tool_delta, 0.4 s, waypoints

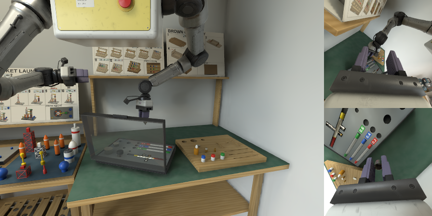R -96 258 873, -3 99 -13, -62 9 78, 19. L -386 32 849, 91 0 40, 35 -50 -79, 47. Base. Camera 422, 0 22 98, 100 -2 0

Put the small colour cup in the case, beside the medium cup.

R583562554500502440495 L500500500 B500500500
